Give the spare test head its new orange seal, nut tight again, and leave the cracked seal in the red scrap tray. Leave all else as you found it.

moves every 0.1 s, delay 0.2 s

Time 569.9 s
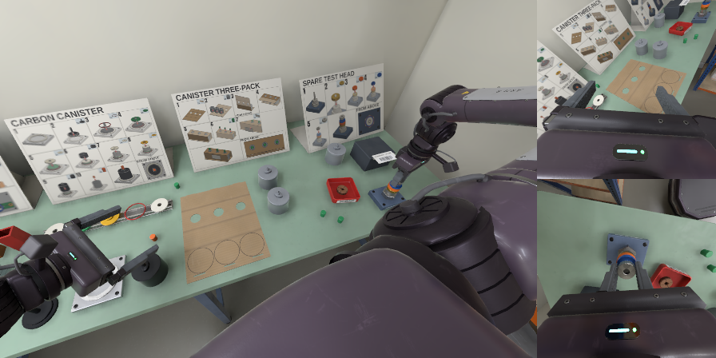C549 R607639366500600500410500456030e604530301 L427604306542545579574534441110e386584178

R500499499500524500500
R500499499500507500500
hold
hold
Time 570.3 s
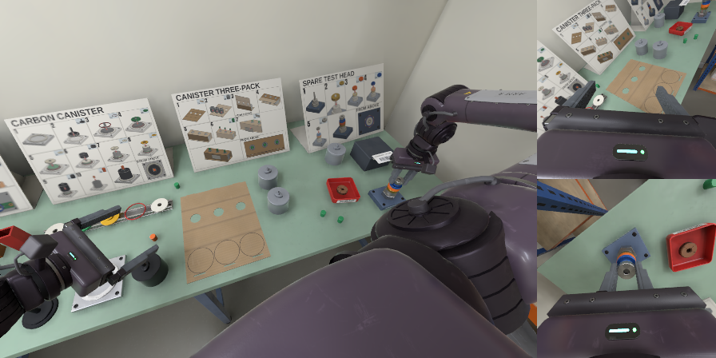C549 R607639366500600500401500517030e605533300 L427604306542545579574534441110e386584178

R500499499500500500512
hold
hold
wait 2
R500499498
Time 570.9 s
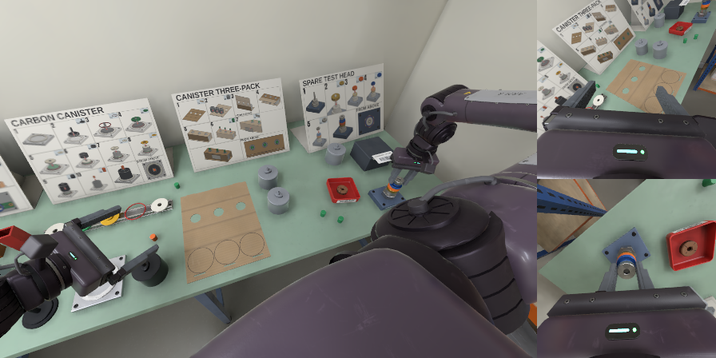C549 R607639366500600500402500518040e605533300 L427604306542545579574534441110e386584178

R500499498500491500500
R500499498501470500500
R499499498501453500500
R499499498500446500500
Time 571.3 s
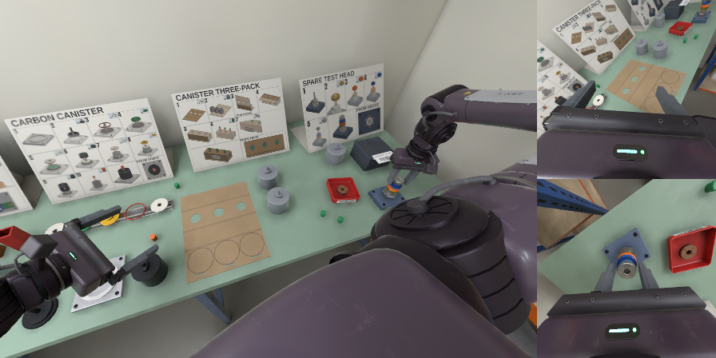C549 R607639366500600500400500506042e605533300 L427604306542545579574534441110e386584178

R500499498500445500500
R500499499500446500500
R500499499500446500500
R500499499500446500500e496494504
